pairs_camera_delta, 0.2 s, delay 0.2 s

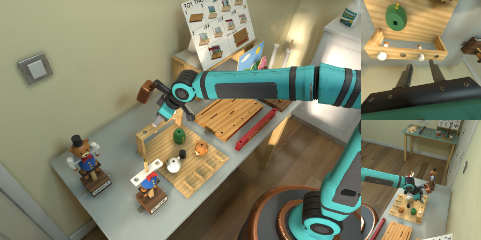R -82 -9 999, -46 46 76, -37 68 -64, 43. Camera 875, 0 -69 -73

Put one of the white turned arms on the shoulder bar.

position x=-18 y=+15 z=+25 grip=-6
